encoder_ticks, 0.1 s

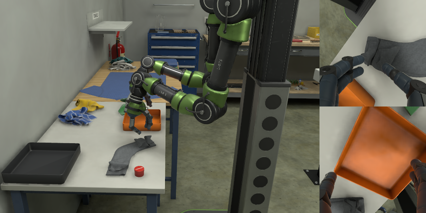R joints 15 -10 115 31 -80 129, 440 -263 106, -1 0 -100, -80 -60 1, 126, tips 0 -75 145, 12 74 147, -12 74 146. L joints -39 5 98 -21 -97 -108, 399 -39 87, -25 -19 -95, 75 58 -31, 30, tips 0 24 145, 12 -23 147, -12 -23 146. Torso joints 708. Base. Camera 319 1194 686, 0 -93 -37, -100 -1 1
2224,1939,3361,2400,1132,3518,126,0,-75,145,12,74,147,-12,74,146,1606,2103,3168,1804,940,823,30,0,24,145,12,-23,147,-12,-23,146,708,0,0,2048

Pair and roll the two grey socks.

2224,1939,3360,2401,1132,3518,126,0,-75,145,12,74,147,-12,74,146,1539,2088,3187,1716,933,871,30,0,24,146,12,-23,147,-12,-24,147,708,0,0,2048
